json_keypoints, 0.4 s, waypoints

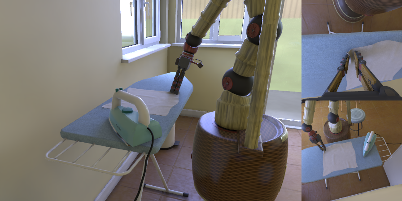R 334 -171 903, 28 18 -94, -4 98 17, 17. Camera 75 984 1254, 31 -89 -33, -95 -32 0
{"arm": {"points": [300.6, -192.4, 1016.7, 334.5, -189.2, 900.1, 332.9, -152.6, 906.6]}}

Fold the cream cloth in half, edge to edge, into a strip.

{"arm": {"points": [299.8, -192.2, 1012.0, 333.5, -180.8, 896.4, 332.2, -151.2, 902.9]}}
